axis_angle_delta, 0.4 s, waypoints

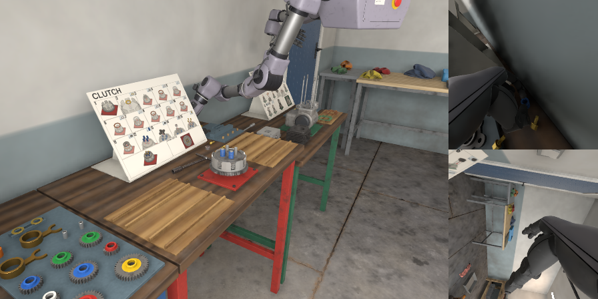R 643 -365 338, -59 -67 -45, 68 -71 16, 96, tips 15 -12 123, 26 105 124, 5 106 125, -16 106 122, -40 102 103. L 490 473 12, 34 1 -94, 23 -97 8, 4, tips 15 -32 108, 22 -57 110, 5 -44 66, -12 -41 58, -27 -38 53. Base. Camera -762 1030 492, 78 -48 -40, -52 -85 2

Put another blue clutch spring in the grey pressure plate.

right thumb: 0.0 0.0 0.0; index: 0.0 0.0 0.0
left position: 0.0 -0.1 3.8; gripper: 0.0; thumb: 0.2 -0.9 -0.3; index: -0.1 0.9 -0.4; middle: 0.0 0.0 -0.2; ring: 0.0 -0.1 -0.2; little: 0.0 -0.1 -0.1
base: 0.0 0.0 0.0
